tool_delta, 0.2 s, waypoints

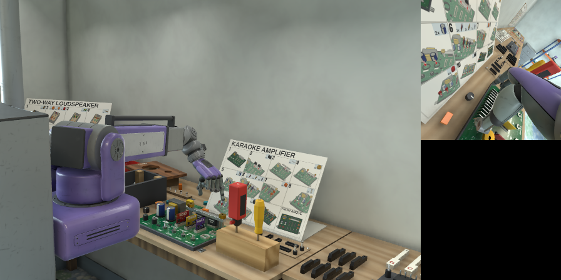R 19 541 1615, 0 100 1, 81 1 -58, 53, tips 15 -2 122, 15 96 121, 7 36 87, -8 31 78, -18 32 70. Base. Camera 646, 1 21 98, 100 -3 0

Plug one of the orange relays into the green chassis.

R505491500500497499485t500511500i500489502m500500500r500500500l500500500 B500500500
